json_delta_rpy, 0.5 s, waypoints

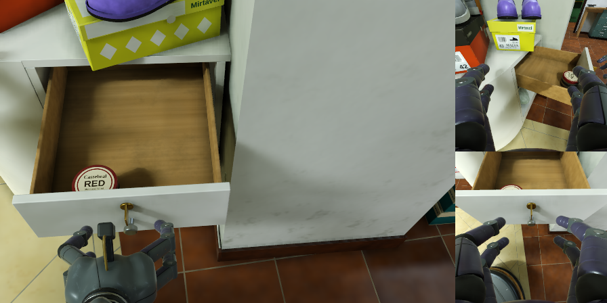R 537 51 98, 52 52 -68, 71 -70 1, 94, tips 22 -57 176, 22 56 176, -22 56 176, -22 -57 176. L 512 420 203, 88 -36 -32, -38 -93 -1, 151, tips 22 88 176, 22 -88 176, -22 -88 176, -22 88 176. Camera 413 -208 749, 46 31 -83, 63 -78 6

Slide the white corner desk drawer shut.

{"right": {"position": {"x": 17.3, "y": 17.1, "z": -64.4}, "rotation": {"roll": 3.9, "pitch": -3.2, "yaw": -0.9}, "thumb": {"thumb_x": 0.0, "thumb_y": -0.1, "thumb_z": 0.0}, "index": {"index_x": 0.0, "index_y": 0.2, "index_z": -0.2}, "middle": {"middle_x": 0.0, "middle_y": -0.1, "middle_z": -0.1}, "ring": {"ring_x": 0.0, "ring_y": 0.4, "ring_z": 0.0}}, "left": {"position": {"x": 0.1, "y": 0.1, "z": -0.1}, "rotation": {"roll": 0.0, "pitch": 0.0, "yaw": 0.1}}}
